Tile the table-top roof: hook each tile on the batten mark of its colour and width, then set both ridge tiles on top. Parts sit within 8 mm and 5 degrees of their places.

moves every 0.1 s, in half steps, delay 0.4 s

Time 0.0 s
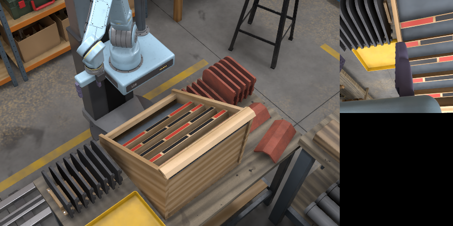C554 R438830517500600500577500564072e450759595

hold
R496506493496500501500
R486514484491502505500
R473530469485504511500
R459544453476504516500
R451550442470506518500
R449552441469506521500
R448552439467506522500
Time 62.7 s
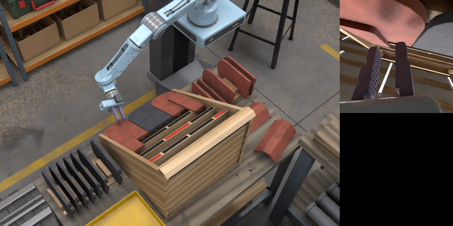C554 R456905532543531415577536552020e487846618

R514500523510494480500
R509500514507496489500
hold
hold
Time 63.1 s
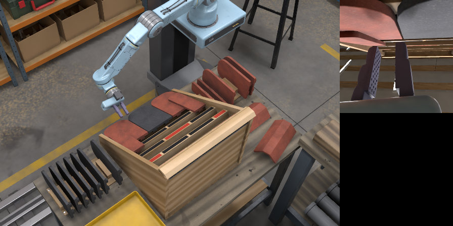C554 R460905539557527423579508561020e483845622

hold
hold
hold
B500497500
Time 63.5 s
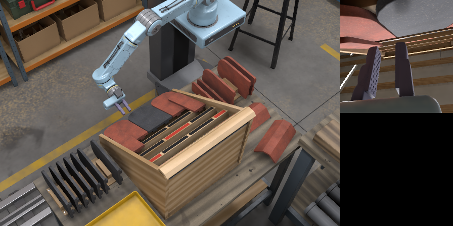C554 R462905542561526425578500563020e482845623

B500488500
B500474500
R497502499 B499460500
R497502499499500498500 B499450500
B500443501
B499440501
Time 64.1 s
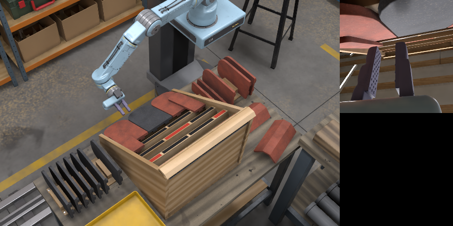C554 R461904540561526425577500563020e481845621

B499441500
B499447500
B499455500
B500464500
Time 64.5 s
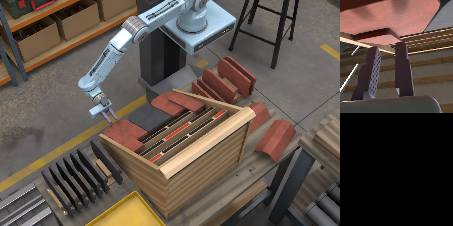C554 R445905528561525425578500563020e465845609

B500477500
B499491500
hold
hold
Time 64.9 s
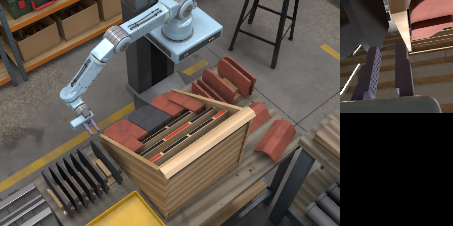C554 R425905511561525425577500563020e444845592

hold
hold
hold
R505504490
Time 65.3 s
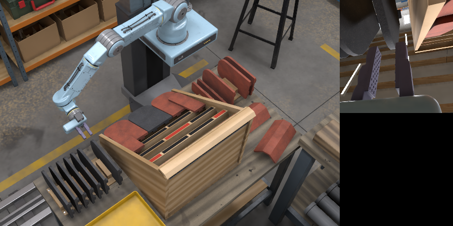C554 R422905509561525425577500563020e442845590

R511506477
R525512460500502500500
R532516451
R538518449
R537516452
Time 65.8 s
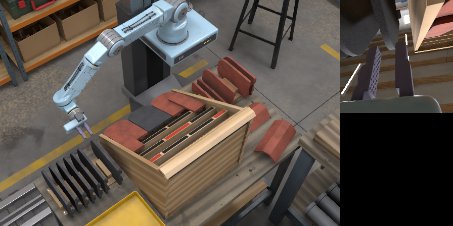C554 R423905508561525425577500563020e443847589

R530512463
R519508475
R506504485
R497502492
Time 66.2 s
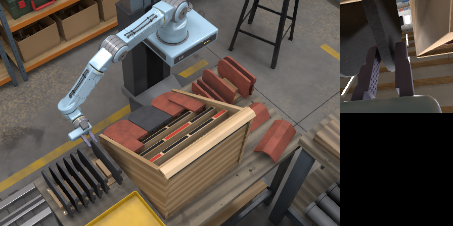C554 R429908499561525425578500563020e447851586

hold
hold
R500500500500500500479
hold
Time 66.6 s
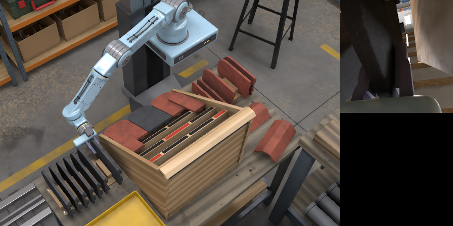C554 R433910493561525425578500563020e450855583

hold
hold
hold
hold
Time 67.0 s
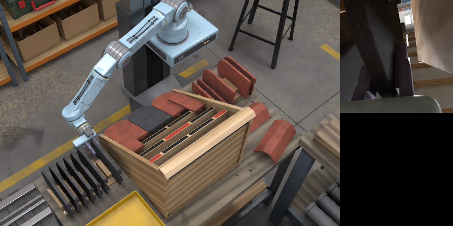C554 R433910492561525425578500563017e449856583

R499482498
R500460500
R499426503496500501500
R497410509492500503500
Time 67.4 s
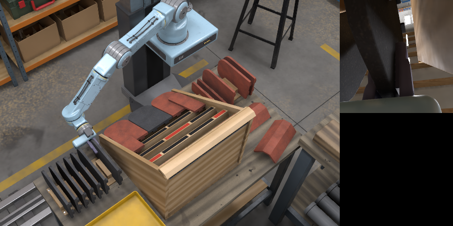C554 R433910493561525425578500563010e449856583

R494412525486500509500
R492420545478502518500
R489428556474504523500
R489436561473504526500
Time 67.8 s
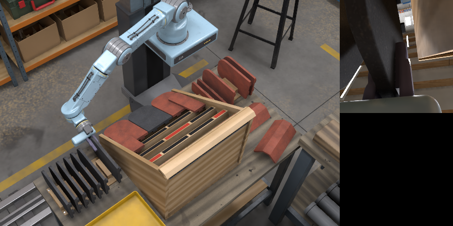C554 R433900493560527425578501563011e450844584

R493444561473502526500
R499446559471502527500
R516454554471502527500
R532462552471502527500e525442519
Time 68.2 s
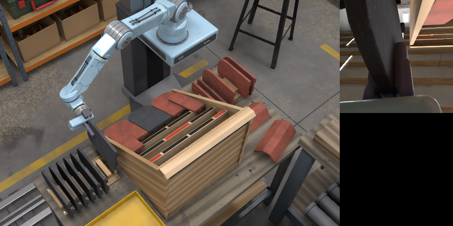C554 R431885501556524420578518560010e452827588

R552474548471502527500
R565484544471504527500
R581492540473502526500
R595498538473502526500
